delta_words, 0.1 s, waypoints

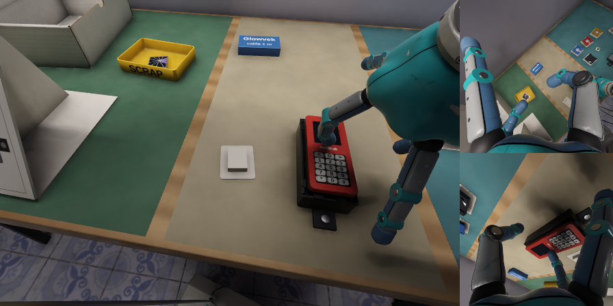R 149 181 158, 4 96 29, -99 0 17, 60, tips 0 -35 123, 96 0 109, 0 38 125, -96 0 108. L -24 -169 311, 41 76 50, 91 -32 -26, 45, tips 0 29 111, 95 0 110, 0 -29 111, -96 0 109. Base. Head 24 52. Camera 238, 0 79 62, 100 0 0

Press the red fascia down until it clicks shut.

R cw 1 close 2t500498500i500500500m500499498r500500501 L right 1 down 1 away 1 tipaway 0 close 1i502500498m500500500r500500500 B500500500 E500500
